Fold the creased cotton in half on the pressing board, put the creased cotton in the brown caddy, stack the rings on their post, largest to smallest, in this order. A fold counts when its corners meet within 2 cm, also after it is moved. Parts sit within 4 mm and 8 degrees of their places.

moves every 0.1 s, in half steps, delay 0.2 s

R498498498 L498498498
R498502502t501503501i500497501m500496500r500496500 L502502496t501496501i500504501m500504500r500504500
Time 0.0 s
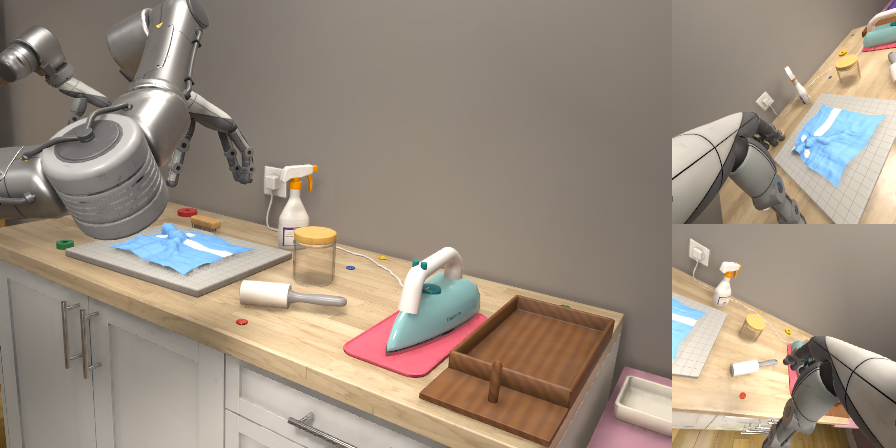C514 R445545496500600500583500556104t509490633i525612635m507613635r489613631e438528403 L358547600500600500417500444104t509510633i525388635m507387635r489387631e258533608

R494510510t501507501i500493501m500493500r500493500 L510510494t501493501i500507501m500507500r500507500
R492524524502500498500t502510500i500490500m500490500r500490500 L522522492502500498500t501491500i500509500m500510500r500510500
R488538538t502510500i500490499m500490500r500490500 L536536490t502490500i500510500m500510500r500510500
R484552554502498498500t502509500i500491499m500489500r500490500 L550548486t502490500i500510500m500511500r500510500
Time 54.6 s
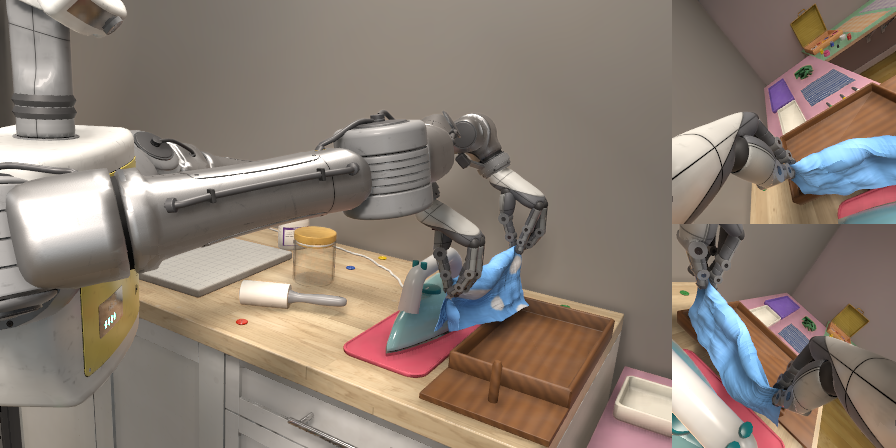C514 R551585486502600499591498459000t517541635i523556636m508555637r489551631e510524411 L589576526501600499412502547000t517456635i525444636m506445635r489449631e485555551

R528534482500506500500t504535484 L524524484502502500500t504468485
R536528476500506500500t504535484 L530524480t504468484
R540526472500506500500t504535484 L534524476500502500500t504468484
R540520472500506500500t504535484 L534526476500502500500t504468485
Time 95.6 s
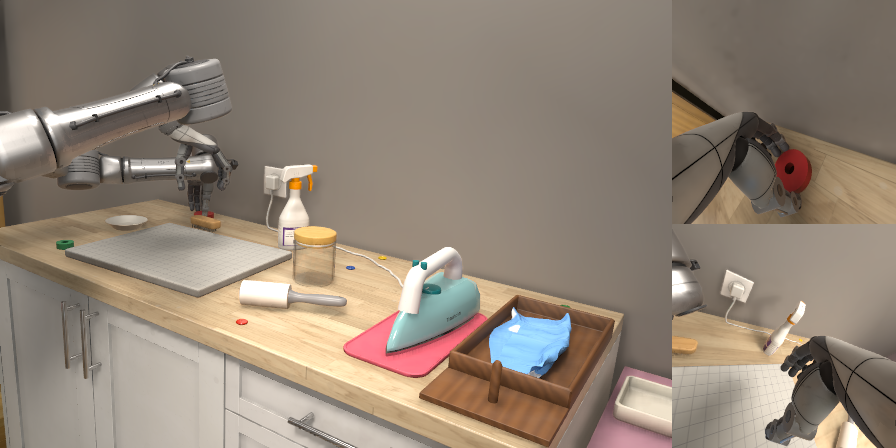C514 R419570604501600501595499532076t511505634i524597635m507597635r489597631e436511519 L399611701499600501540501408056t512487634i525415635m507415635r489413631e334569628

Lt500490499i499506499m500502499r500505500
Lt501477496i499513498m500506498
Lt502468493i499518497m500509498
Lt502470494
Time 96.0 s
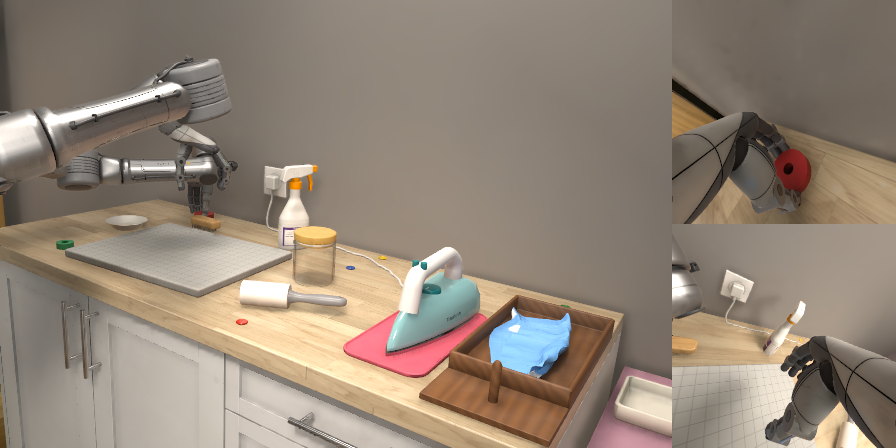C514 R419570604501600501595499532076t511505634i524597635m507597635r489597631e436511519 L399612701500600501540501408054t513486634i525416635m507416635r489419631e334569628

Lt502469493i498521496m500512498r500503500
R494500498500496500500 L498492496t502470494
R486502498500492500500 L496484496t502472494i498519497m499511498r500503500
R472506498500486500500 L490468494500504500500t502473495i498518497m499510498
R460508498500480500500 L482454490500510500500t501475495i499516497m500509498
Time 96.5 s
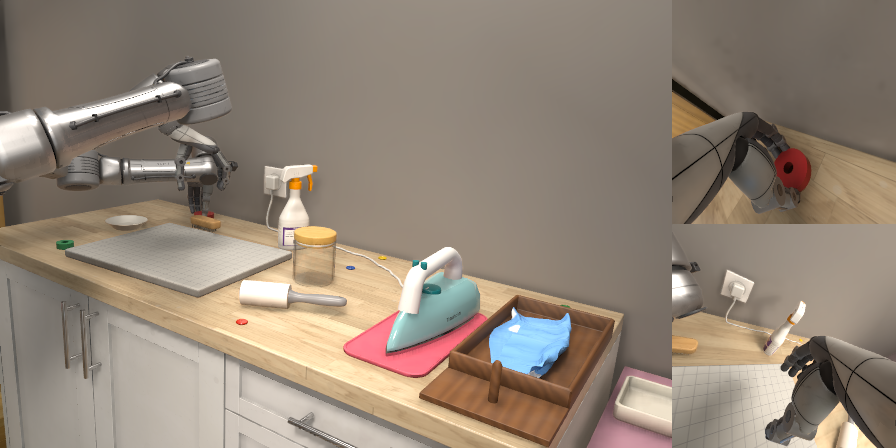C514 R419570604501600501594499533076t511505634i524597635m507597635r489597631e436511519 L399612701499600501540502408052t513485634i525416635m507417635r489422631e334569628

R446512498500472500500 L470440486500518500500t501477496i499515497m500508498
R438516500500466500500 L458432486500524500500t501479496
R432520500500464500500 L444430484500530500500t501479497i498514498m500507498
R430520500502462500500 L436432480500534500500t501480497i498513498e402482526
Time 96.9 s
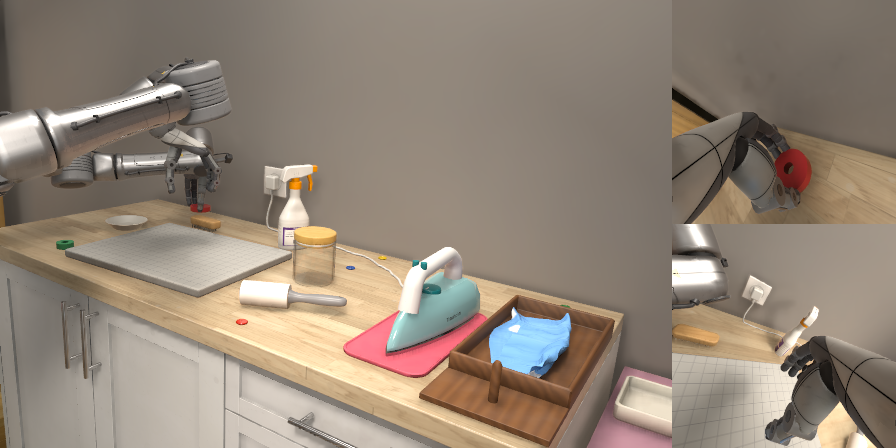C514 R411572605501600500588499547076t511505634i524597635m507597635r489597631e435511520 L396604700499600502533502406052t513485634i526416635m507417635r489424631e326568632

R430520500502462502500 L428438478498538500500t501479497
R430520500500462502500 L422446476498540500500t501478497i499514498
R430520500500462500500 L420456476498538500500t501478497
R430520502500462500500 L422466478498534500500t501477497
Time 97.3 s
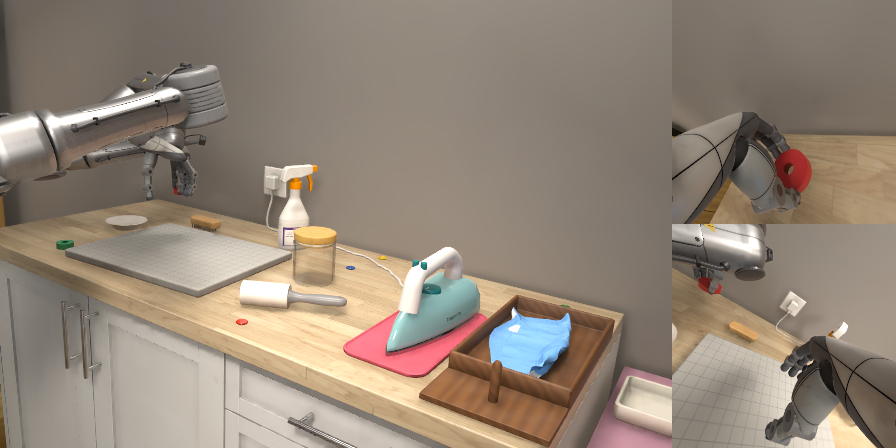C514 R396577606501600501572498569076t511505634i524597635m507597635r489597631e434514522 L383591697500600502509502400053t513485634i525416635m507417635r489424631e305565638

R430520502500460502500 L434474480498528500500t501478497
R430520500502460502500 L446482482498524500500t501478497
R432520500502462502500 L466486486500516500500t501478497
R430520500500462502500 L480490490500508500500t501478497e472488496
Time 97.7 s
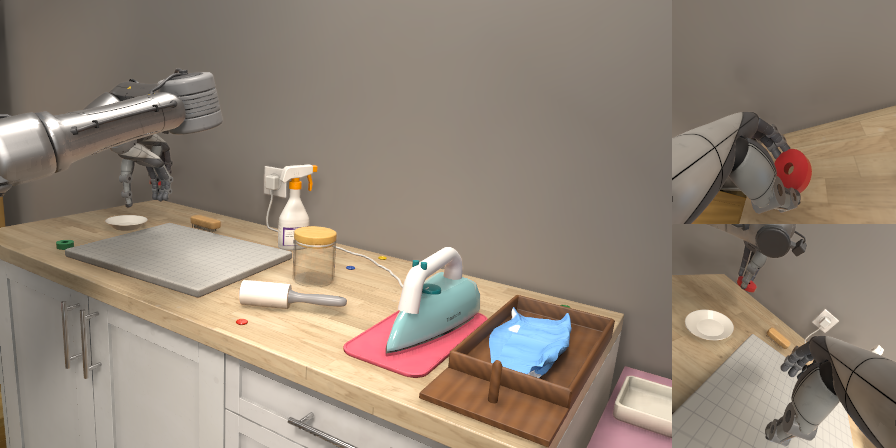C514 R381582608501600501549499587076t511505634i524597635m507597635r489597631e431517525 L367584693500600502484502401053t513485634i526416636m507417635r489424631e282562638

R430520502500462500500 L490492494t501478497
R430520502500462500500 Lt501478497
R430520502500462502500 Lt501478497
R430518500502462502500 L500496498t501478497
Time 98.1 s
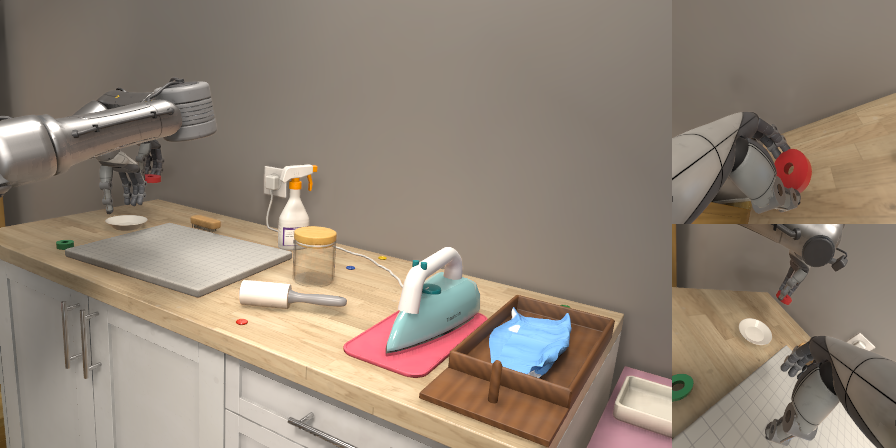C514 R366586609501600501522499597076t511505634i524597635m507597635r489597631e428521529 L361583692500600502477502403053t513485634i526416636m507417635r489424631e274559637

R430518500502462502500 Lt501478497
R430520500500462502500 L500494496500502500500t501478497
R432520500500462502500 Lt501478497
R436518502502464500500 L500496496500500500500t501478497
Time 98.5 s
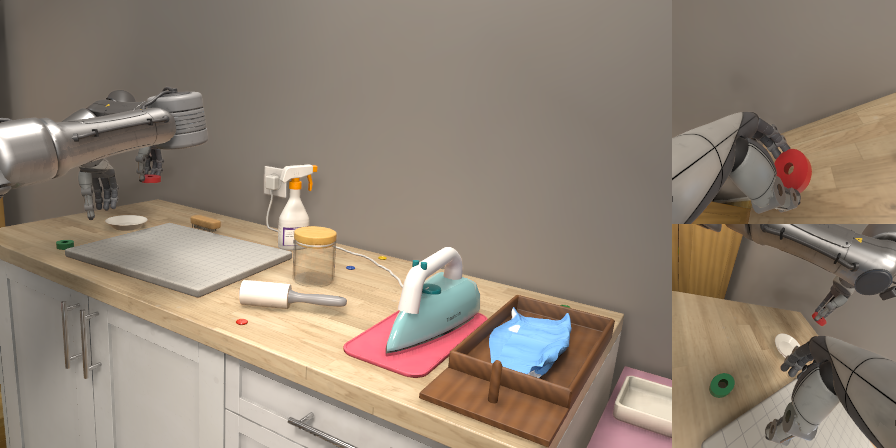C514 R351591610500600501494499600076t511505634i524597635m507597635r489597631e423526534 L361583692500600502477502403053t513485634i526416636m507417635r489424631e274559637

R446514502502470500500 L500496496t501478497
R456512500500476502500 Lt501478497
R470508498500484502500 Lt501478497
R482504496502490502500 Lt501478497
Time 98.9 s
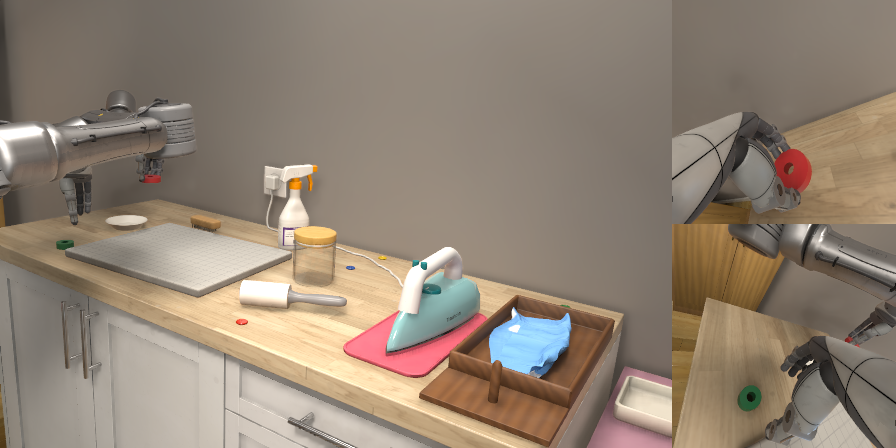C514 R337595612500600501468499595076t511505634i524597635m507597635r489597631e417531538 L361583692500600501476501403053t513485634i526416636m507417635r489424631e274559637

R492500496 Lt501478497
Lt501478497
R500498496 Lt501478497m500507499
Lt501478497
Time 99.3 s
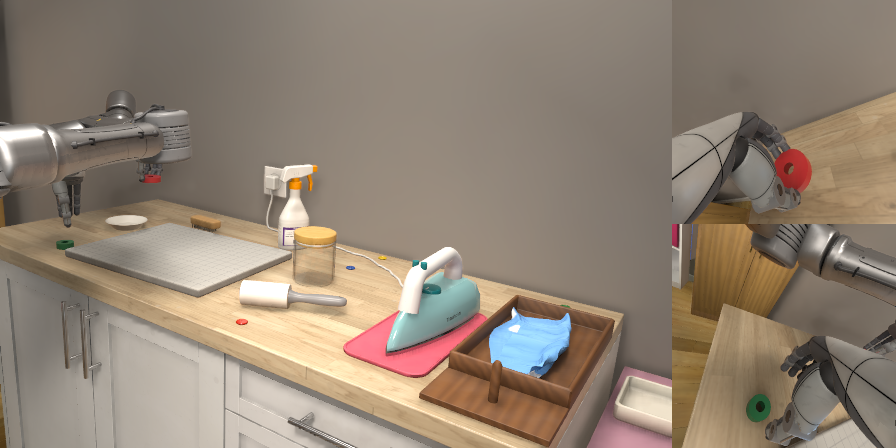C514 R333597612499600502460498592076t511505634i524597635m507597635r489597631e415534539 L361583692500600501476501403053t513485634i526416636m507417635r489424631e275559637

R500500496t500502500i500498500m500498500r500499500 Lt501479497
R500510494t501505500i500494500m500495500r500495500e498514502 Lt501479497
R500522490t501508500i500491500m500491500r500492500e500524502 Lt501479497
R500536486t502510500i500490500m500490500r500490500e502528500 Lt501479497i498513498
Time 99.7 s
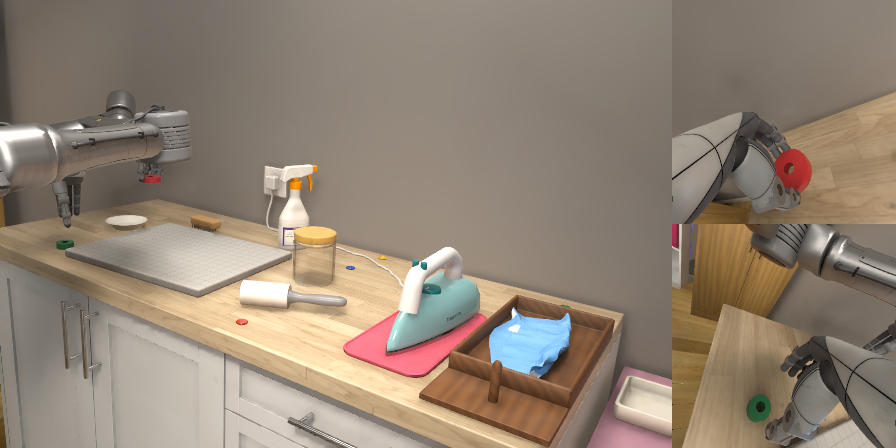C514 R333597612499600502460498592075t511505634i524596635m507597635r489597631e415534539 L361583692500600501476501403053t513485634i526416636m507417636r489424631e275559637

R502546486t502511500i500490500m500489500r500489500e500532500 Lt501479497e504504500
R502546490t502510500i500489500m500489500r500489500 Lt501479497
R500542494t502509500i500489500m500489500r500489500 Lt501479497
R498530496t501509500i500489500m500490500r500490500 Lt501479497
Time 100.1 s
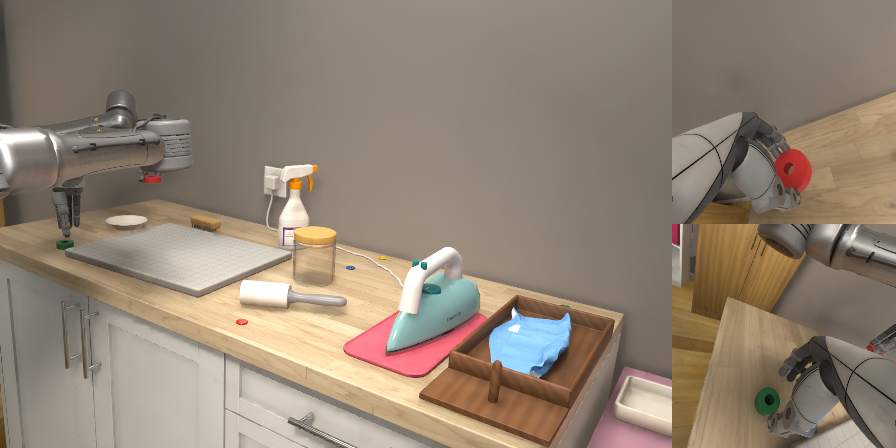C514 R333606610499600502460498592049t513518634i524583635m507583635r489584632e416541539 L361583692500600501476501403053t513485634i525416636m507417636r489424631e275559637

R500520498t501509500i500496500m500495500r500495500 Lt501479497
R500510496t500499500i500499500m500501500r500495500 Lt501479497
R500506496t501511497i499493498m500498499r500496500 Lt501479497
Rt502522494i499486496m500494498 Lt501479497
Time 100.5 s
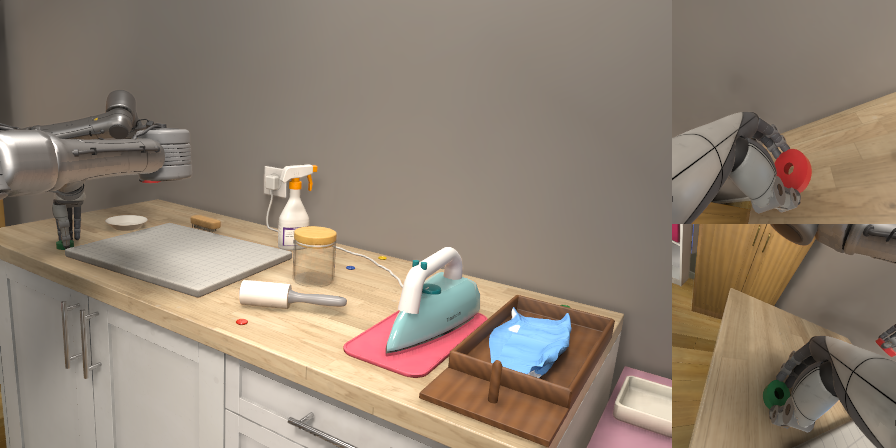C514 R333611610499600502460498592034t514524634i525575636m506574635r489573632e415543539 L361583692500600501476501403053t513485634i525416636m507417636r489424631e275559637

Rt503531490i498482494m500491497 Lt501479496
Rt503529491i498482495 Lt501479496
Rt503530490i498481494m500491497r500498500 Lt501479497
Rt503530491 L500494496t501479497i499514498
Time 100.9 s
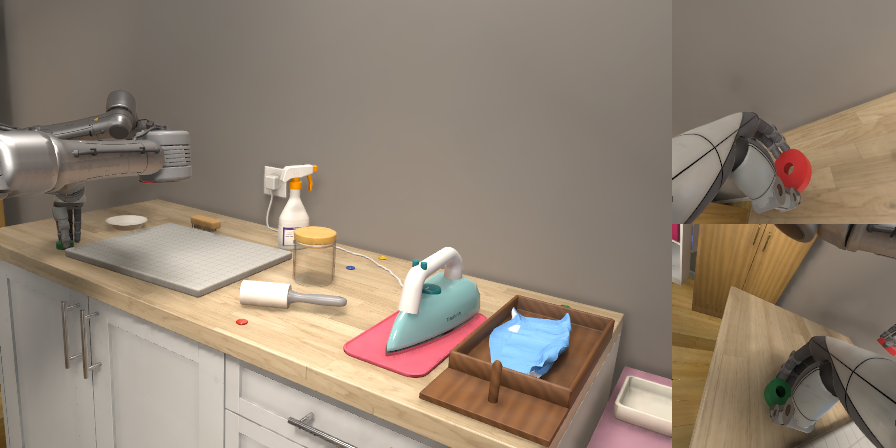C514 R333612610499600502460498592032t514525634i525574635m507573635r489569632e415544539 L361583692500600501476501403053t513485634i525416636m507417636r489424631e275559637

R500492496t503529490 L506494488500502500500t501478496
R502482494t503529491i498481495 L516494476500506500500t501478496
R514470488500502500500t502528491 L530492458500512500500t501478496
R528464478500506500500t502527492 L544488442500518500500t501479497
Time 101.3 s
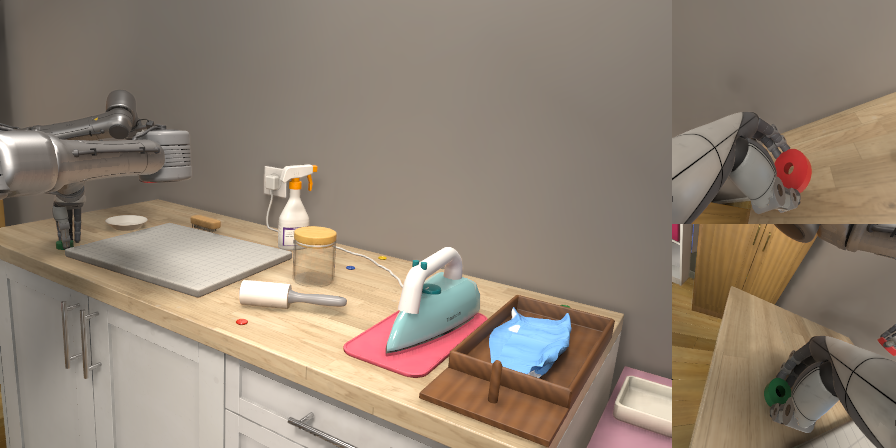C514 R333612610499600502460498592032t515526634i525575635m507573635r489568632e415543539 L362583691500600501476501403053t513485634i526416636m507417636r489424631e275559637

R548462462500508500500t502526492i498482495 L558486426500522500500t500479497
R564462452500512500500t502525493m499492498 L566486418500526500500t500479497
R576466444498514500500t502525493i498483495 L568486414500528500500t500479497
R582470440498514498500t502524493e570480446 L568486414500526500500t501479497e542508504
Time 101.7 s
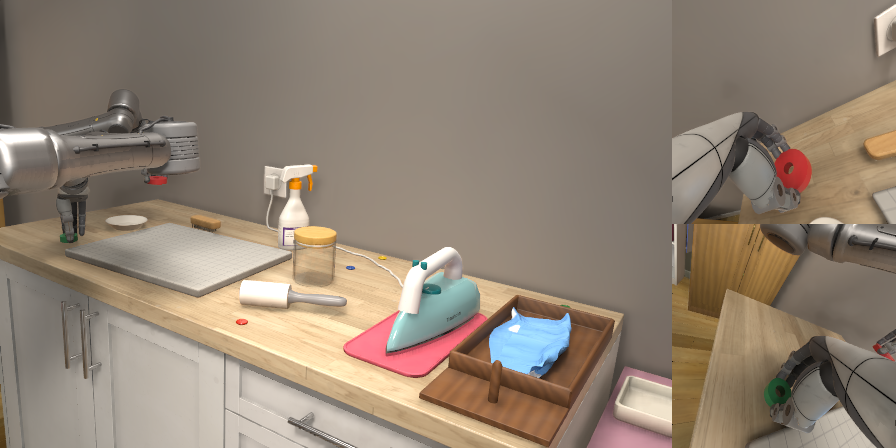C514 R341604604499600502464498593032t515526634i525575636m507573635r489567632e425536533 L372581678500600501462501408053t513485634i526416636m507417636r489424631e281561638

R586472438498516498500t502524493 L568486414500526500500t501479497e548506504
R586472436500516500500t502523494i498484496 L568484414498526500500t501479497e554506504
R586472436500516500500t502523494 L568486412498528500500t501479497e558508502
R586472438498516500500t502523494 L568486414500528498500t501479497e558506500
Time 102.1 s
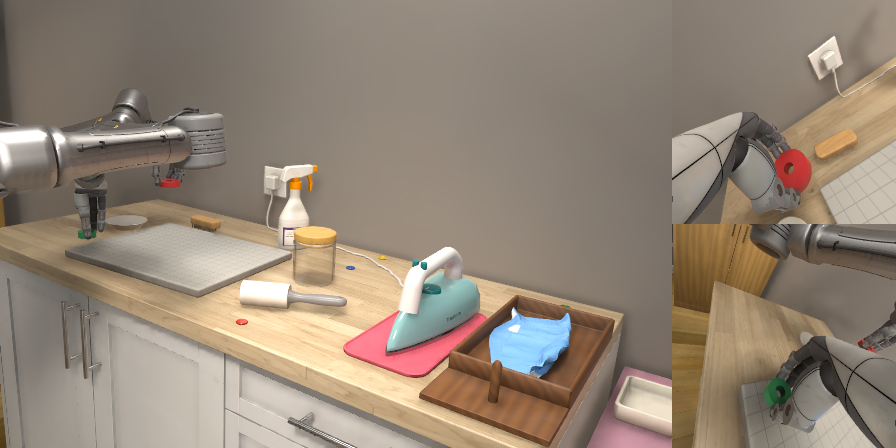C514 R356599594500600502474498596032t515526634i525575636m506573635r489567632e436533523 L385579662500600502447502415053t513485634i526416636m507417636r489424631e288562639

R586472438498516500500t502523494 L566486414500526498500t501479497
R586474438498516498500t502523494m500493498 L566486414498526500500t501479497
R588478436498516498500t502523494 L568486414498526500500t501479497
R588480436498514500500t502523494i498485496 L568488414500526500500t501479497
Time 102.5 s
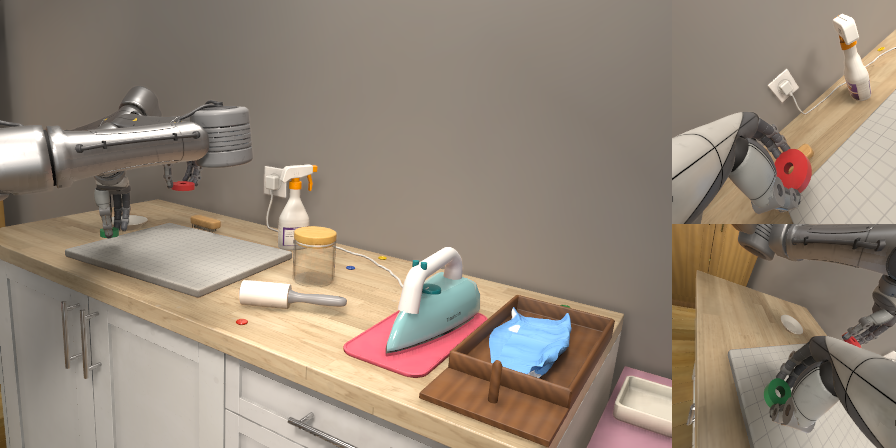C514 R374593580499600502485497599032t514525634i525574636m506573635r489567632e450528506 L399577644501600502431502428053t513485634i526416636m507417636r489424631e301563638

R588484436498514500500t502522494 L566486414500528500500t501479497
R588486436498516500500t502522494 L566486414500528500500t501479497
R588484436500516498500t502522494 L566486416500526498500t501479497
R588484436500516498500t502522494 L566486414498526498500t501479497
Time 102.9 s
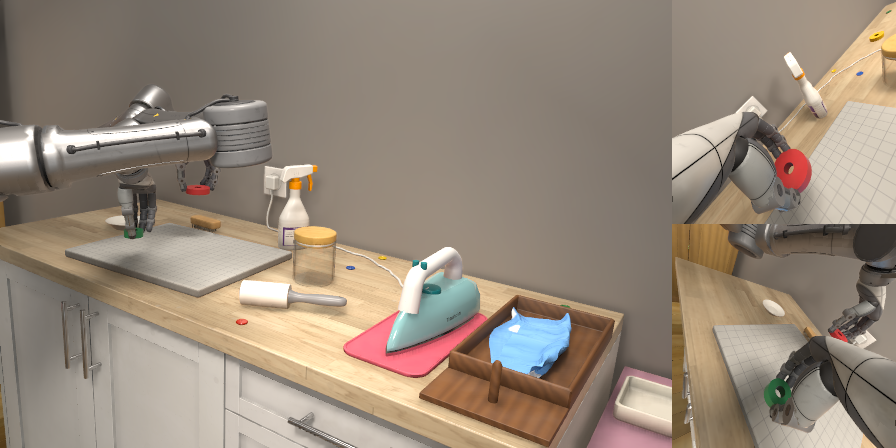C514 R393590567499600502496498600032t514525634i525574636m506573636r489567632e459525485 L414575626500600501418501443053t513485634i526416636m507417636r489424631e316564636

R588486436498516500500t502523494 L566486416498526498500t501479497
R588486438498516500500t502523494 L564488420500526500500t501479497
R586486438498516500500t502523494e498484392 L552490432500522500500t501479497
R584486440500516500500t502522494 L538490446500516498500t501479497
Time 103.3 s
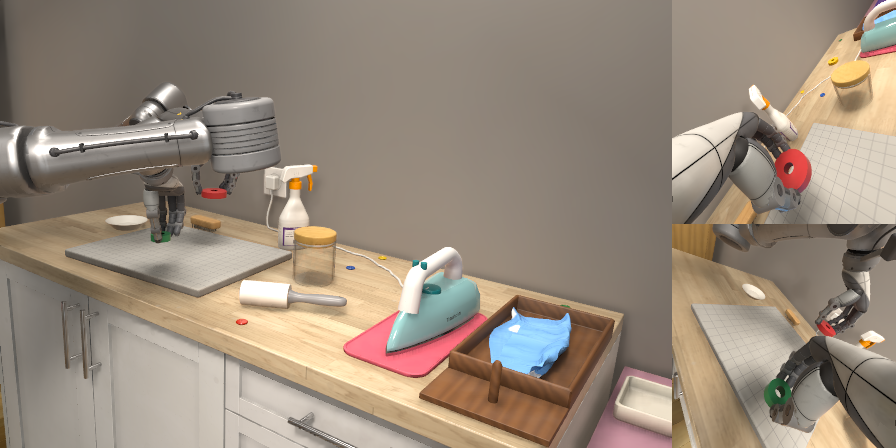C514 R414586552500600502510498599032t514525634i524575636m506573636r489567632e464522454 L430573606501600501407501463053t513485634i526416636m507417636r489424631e336562629

R574486446500514498500t502522494 L522492468500510498500t501479497
R562488454498512498500t502522494 L510494482t501479497
R544490468498508500500t501523494 L502496494t501479497
R526492480500504500500t501523494 Lt501479497
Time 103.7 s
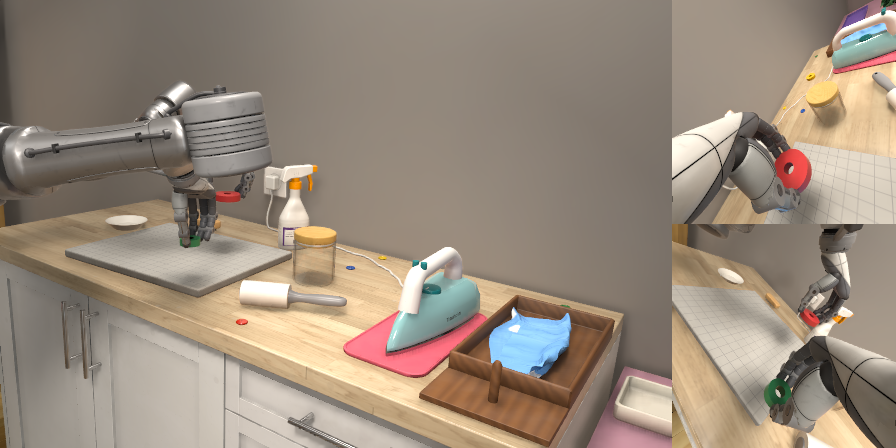C514 R430584540500600502520498598032t514525634i524575636m506573636r489567632e462519437 L437572596501600501404501472053t513485634i526416636m507417636r489424631e342562626

R510496492t501522494 Lt501479497
R500496498t501522494 Lt501479497
Rt501522494 Lt501479497
Rt501522494 Lt501479497
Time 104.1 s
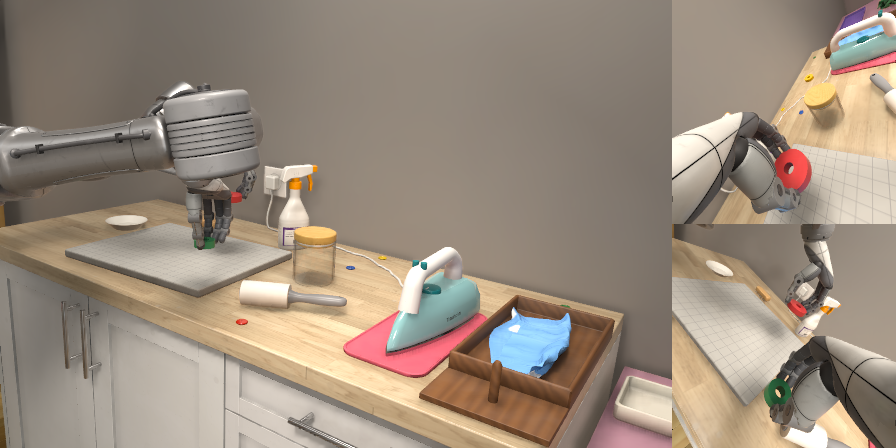C514 R437583535500600502523498597032t514525634i524575636m506573636r489567632e460519429 L438572595501600501404501473053t513485634i526416636m507417636r489424631e343562626

Rt501523494 Lt501479497
Rt501523494m500493497 Lt501479497
R496498502t501522494 L496496500t501479497
R494498504t501522494 L494498502t501479497
R494498504t501523494 Lt501479497
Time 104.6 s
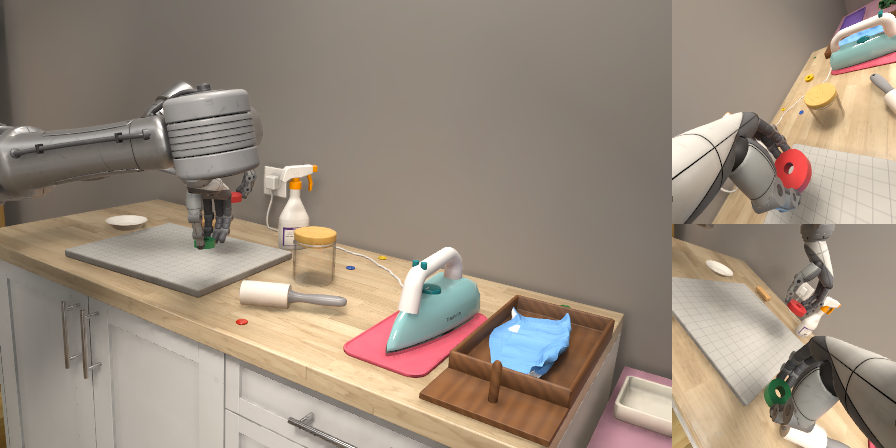C514 R437583535500600502523498597032t514525634i524574636m506573635r489567632e460519429 L438572595501600501404501473053t513485634i526416636m507417636r489424631e343562626

Rt501524494i499484496 L496496502t501479497
Rt501524493i499484495 Lt501479497
Rt501524493 Lt501479497
Rt501523494 Lt501479497
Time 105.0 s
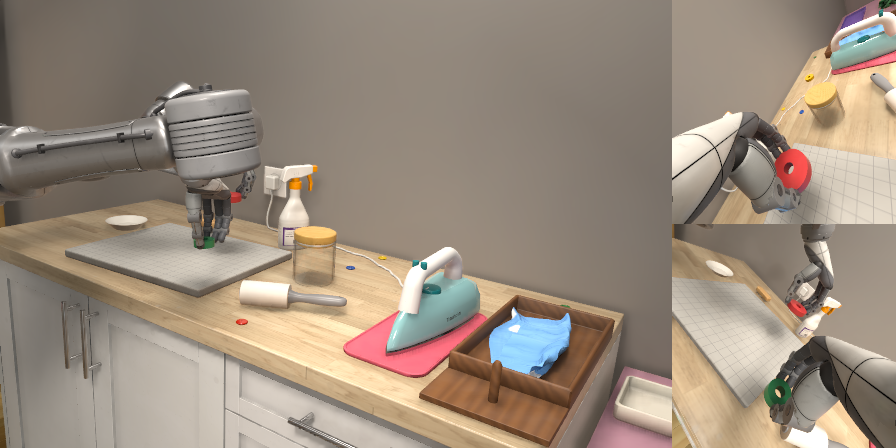C514 R436583536500600502523498597032t514525634i525574636m506573635r489567632e460519430 L438572596501600501404501473053t513485634i526416636m507417636r489424631e342562626

Rt501524494 Lt501479497m500508498 B503496494
Rt501524493 Lt501479497 B509487481
R502498498500502500500t501524493 Lt501479497 B516477466
Rt501524493 Lt501479497 B521468452
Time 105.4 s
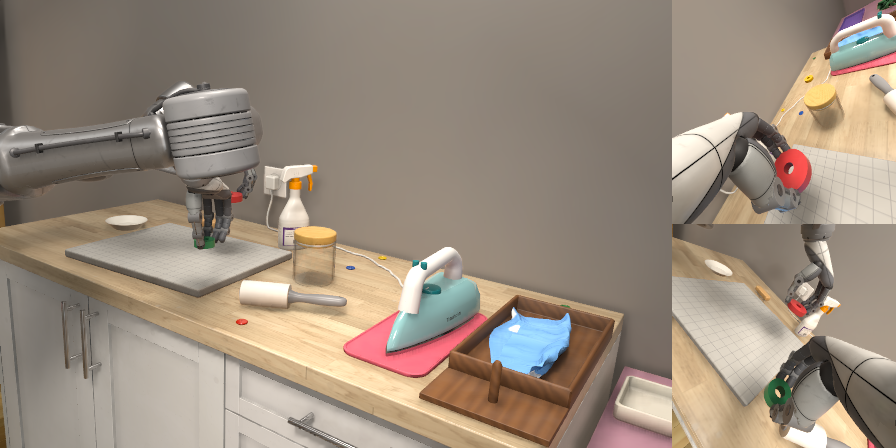C514 R439583533501600501526499597032t514525634i525574635m506573635r489567632e461519426 L441572593502600500403502475053t513485634i526416636m507417636r489424631e348562625

Rt501525493 Lt501479497 B526461441
Rt501525493 L502496492t501479497 B529455433
Rt501525493i498484495 Lt501479497 B531451428
Rt501525493 Lt501479497 B531450426
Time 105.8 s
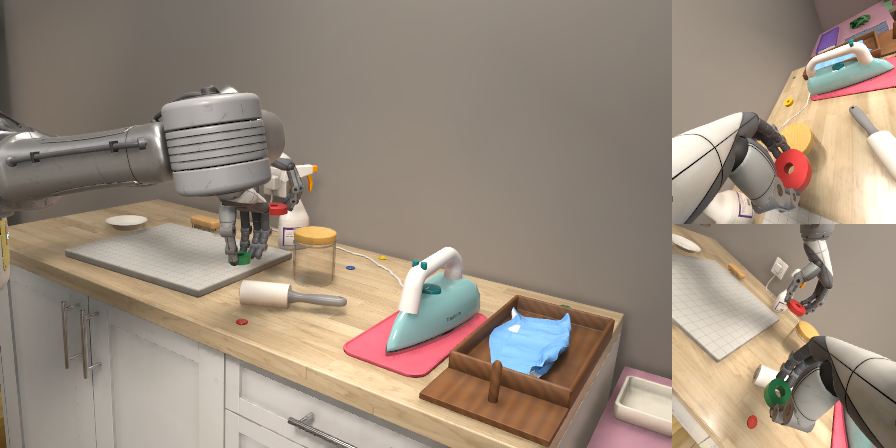C514 R461583509500600501540499592032t514525634i525574635m506573635r489567632e466519405 L472572568501600500401501489053t513485634i526416636m507417636r489424631e377562616

Rt501525493 Lt501479497 B531452427
Rt502525493 Lt501479497 B529455432
Rt502525493 Lt501479497 B525460441
Rt502525493 Lt501479497 B521467451
